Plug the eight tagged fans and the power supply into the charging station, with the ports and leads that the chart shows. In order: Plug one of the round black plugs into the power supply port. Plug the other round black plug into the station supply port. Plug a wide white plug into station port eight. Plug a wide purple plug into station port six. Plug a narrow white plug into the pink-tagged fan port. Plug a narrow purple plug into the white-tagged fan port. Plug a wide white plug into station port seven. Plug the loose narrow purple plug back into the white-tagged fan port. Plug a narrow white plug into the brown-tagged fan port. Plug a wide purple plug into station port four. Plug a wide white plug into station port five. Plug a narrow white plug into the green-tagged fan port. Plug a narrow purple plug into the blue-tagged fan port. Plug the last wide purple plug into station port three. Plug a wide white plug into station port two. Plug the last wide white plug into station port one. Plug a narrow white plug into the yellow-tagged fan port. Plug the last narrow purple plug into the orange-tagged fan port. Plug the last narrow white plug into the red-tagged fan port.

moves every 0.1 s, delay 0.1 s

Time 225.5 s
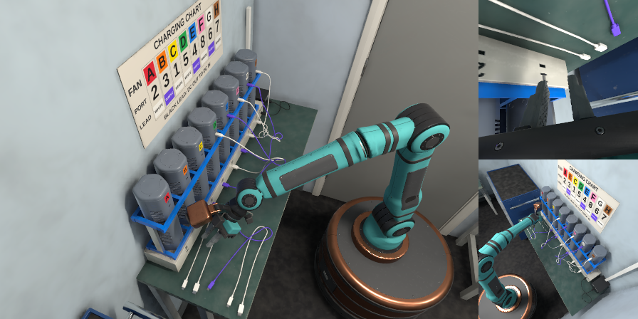C549 R469739368440570462554501416026

R491504460495468504500
R492507463494469504500
R494511467494470504500
R495516471494471503500
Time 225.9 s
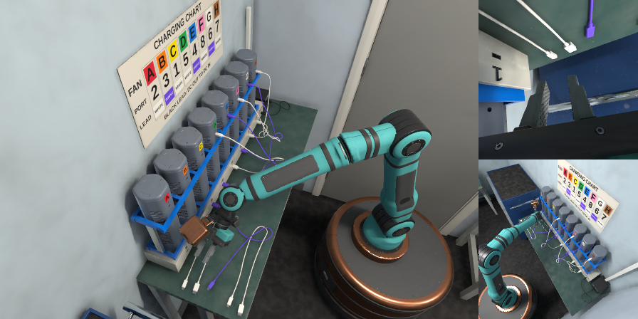C549 R465741354456565438581500442026

R496521475494475502500
R497525479495480501500
R498524485496487501500
R499518490498493500500
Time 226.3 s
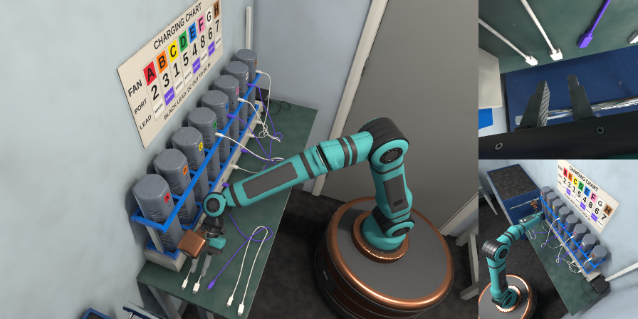C549 R463750344475560424595500469026

R500509495
hold
hold
hold
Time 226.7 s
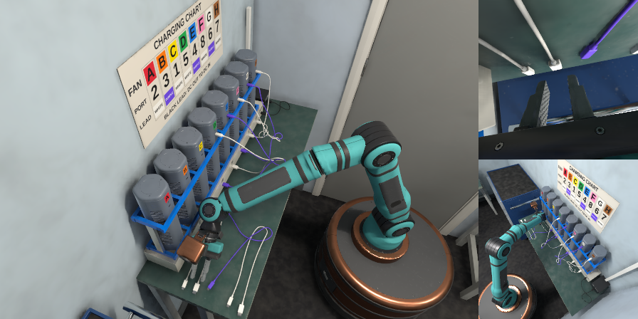C549 R463753343477559423596500471026

R500505497
R498511493499499500500
R498515490
R498513491
R499509493
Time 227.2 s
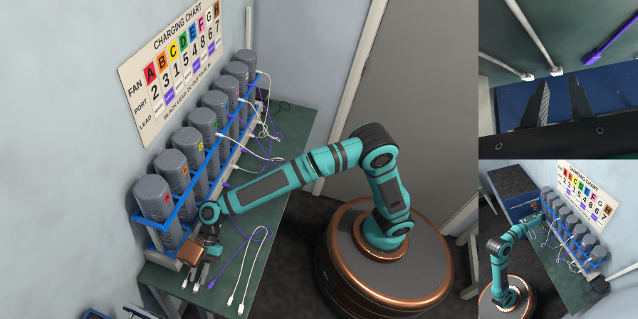C549 R462757341478559422596499472026

R499506495
R500503497
hold
hold
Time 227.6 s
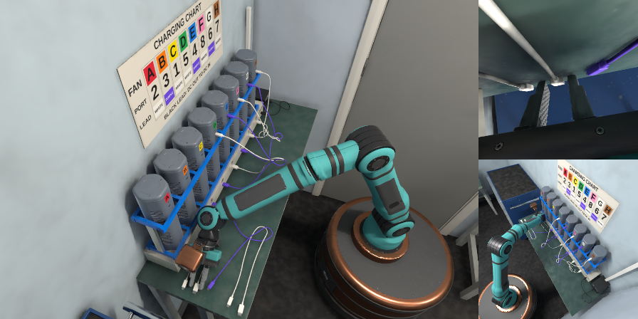C549 R461760339478558422596499472026

R501498500500500501496
hold
hold
hold
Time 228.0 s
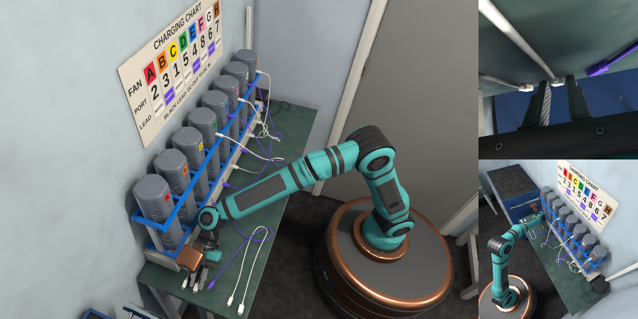C549 R462760339477558422596500472022

R501498501500500500478
hold
hold
hold
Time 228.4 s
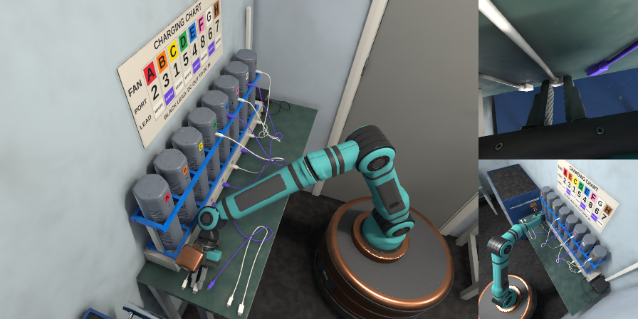C549 R461760339477558422596500472015

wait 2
R501490500
R502481501500501500500
R506469504500507500500
R511463508500514500500
R516464514500522500500
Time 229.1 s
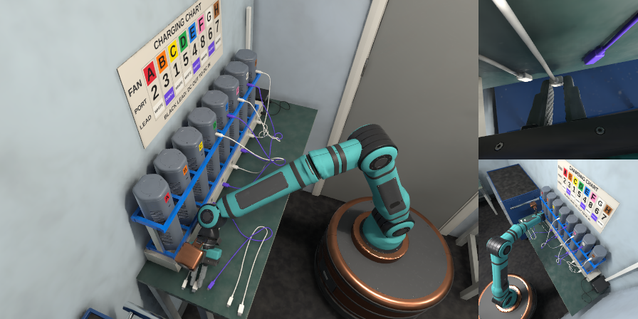C549 R462753339474559423595500468015

R519469519500527501500
R520477524500531501500
R519482527501532501500
R517487531501532500500
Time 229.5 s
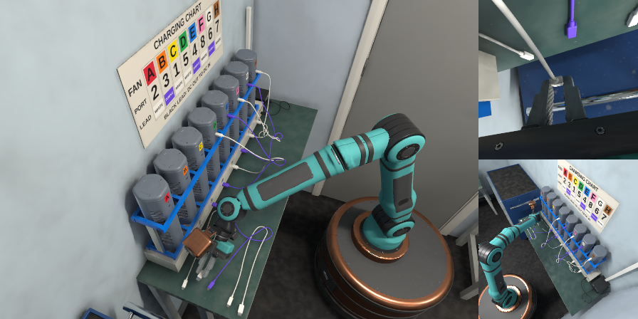C549 R468744345454558433582499443015

R516490533501531500500
R514494530501527500500
R512495526501523500500
R509497522501519500500
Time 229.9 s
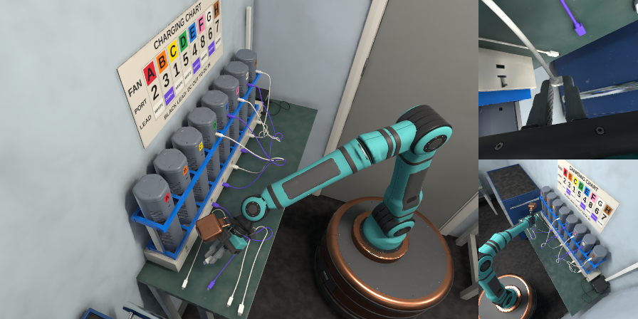C549 R473740356433559455556499417015

R507498518500516501500
R506499514500513501500
R505501511500511500500
R505500511500509500500
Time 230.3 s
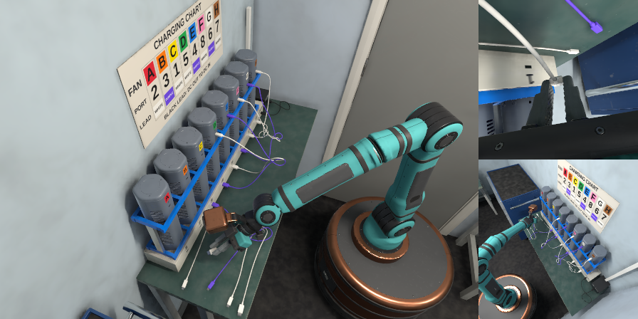C549 R476740363425558470537500407015

R504500510500509500500
R504500510500509500500
R504502510500510500500
R505502512500511500500
